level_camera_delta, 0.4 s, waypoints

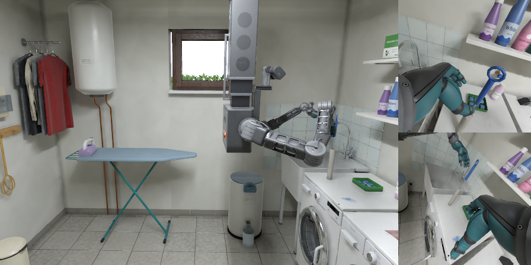R 780 351 1521, 0 100 3, 72 -2 69, 96, tips 15 -12 123, 21 106 124, 4 106 125, -13 107 122. L 984 343 1906, 25 68 -69, -94 -1 -35, 60, tips 15 -9 124, 21 -84 125, 4 -84 125, -12 -85 122. Base. Camera 763, 0 21 98, 100 -1 0

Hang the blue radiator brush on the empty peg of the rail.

R500500500 L506502492500500500490t500494500i500505500m500505500r500505500
